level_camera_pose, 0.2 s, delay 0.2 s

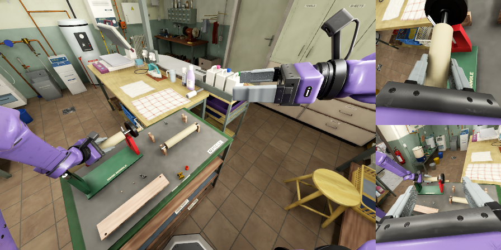R 127 134 277, -88 25 40, 43 5 90, 94. L -376 469 359, 8 61 79, 64 57 -51, 43. Base. Camera 1502, 0 69 72, 100 0 0
R532533319412525540543505590094 L406617340508561579564557449043 B500500500

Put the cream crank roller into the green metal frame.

L406619340508560579564557450034
